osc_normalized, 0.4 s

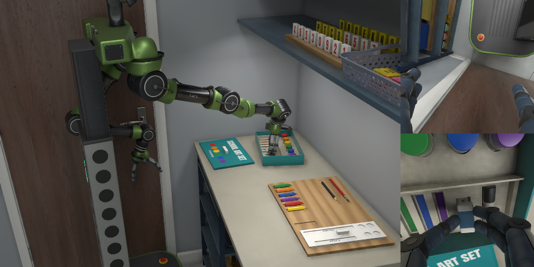R 718 -29 901, -19 -7 -98, -33 -94 13, 17, tips 0 -18 145, 12 16 146, -12 16 146. L 128 222 768, 21 0 -98, -98 0 -21, 126, tips 0 75 145, 12 -74 147, -12 -74 147. Base. Camera -239 -1712 1857, 30 86 -41, 94 -35 -4

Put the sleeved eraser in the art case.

[-0.005, -0.002, -0.013, 0.063, -0.162, 0.001, 0.96, 0.000, 0.000, 0.000, 0.000, 0.000, 0.000, 0.000, 0.000, 0.000, 0.000, 0.000, 0.000, 0.000, 0.000, 0.000, -1.00, 0.000, 0.000, 0.000, 0.000, 0.000, 0.000, 0.000, 0.000, 0.000, 0.000, 0.000, 0.000]
